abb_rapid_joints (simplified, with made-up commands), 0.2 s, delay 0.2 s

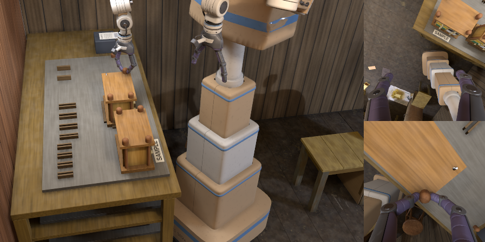R joints 85 42 -120 101 -58 -11 -138, 349 -315 170, 1 -1 -100, 26 -96 1, 18, tips 0 -16 145, 0 18 146. L joints 115 26 -100 110 -84 21 -97, 360 196 418, 0 0 -100, 0 -100 0, 126, tips 0 75 146, 0 -74 147. Torso joints 746. Base. Camera 1336 1091 1205, -55 -57 -61, -74 67 4
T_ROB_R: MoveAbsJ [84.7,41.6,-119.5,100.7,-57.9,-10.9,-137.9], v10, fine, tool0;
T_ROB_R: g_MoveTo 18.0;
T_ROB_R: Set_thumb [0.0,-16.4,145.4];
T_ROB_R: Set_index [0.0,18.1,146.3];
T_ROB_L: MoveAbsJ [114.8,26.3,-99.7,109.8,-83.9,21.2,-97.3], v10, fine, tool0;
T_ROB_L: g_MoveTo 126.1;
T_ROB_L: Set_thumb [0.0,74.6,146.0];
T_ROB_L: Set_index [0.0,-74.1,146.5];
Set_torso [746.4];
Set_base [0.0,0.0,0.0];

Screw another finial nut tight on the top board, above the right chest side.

T_ROB_R: MoveAbsJ [79.4,43.1,-110.8,99.3,-63.4,-13.1,-89.4], v200, fine, tool0;
T_ROB_R: g_MoveTo 3.3;
T_ROB_R: Set_thumb [0.0,-4.3,140.7];
T_ROB_R: Set_index [0.0,-0.6,138.2];
